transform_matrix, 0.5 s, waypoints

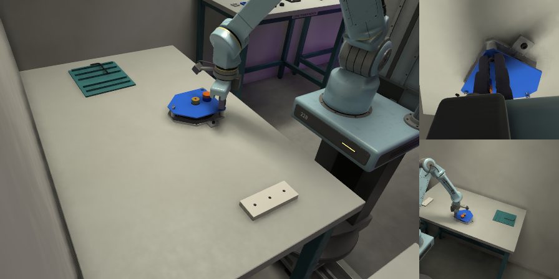R 449 -144 48, 1 0 -100, 75 66 0, 7. Base. Camera 924 502 543, -44 -65 -62, -85 52 6
matrix: -0.659 0.752 0.006 0.449 0.752 0.659 -0.003 -0.144 -0.006 0.002 -1.000 0.048; gripper: 0.007
base: 0.000 0.000 0.000

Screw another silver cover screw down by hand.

matrix: -0.660 0.752 0.005 0.447 0.752 0.660 -0.004 -0.145 -0.007 0.001 -1.000 0.047; gripper: 0.022
